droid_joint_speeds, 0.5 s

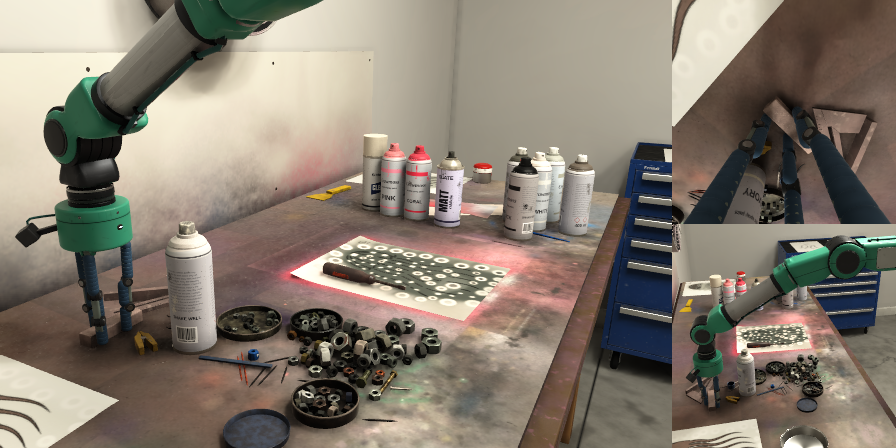R joints -41 67 16 38 0 59 83, 777 652 19, 0 0 -100, 67 74 0, 38. Torso joints 279. Camera -89 529 433, 92 -26 -29, -27 -96 1

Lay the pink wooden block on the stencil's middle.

[0.00, -0.03, 0.00, 0.02, 0.00, 0.01, 0.00, 0.78, 0.000]
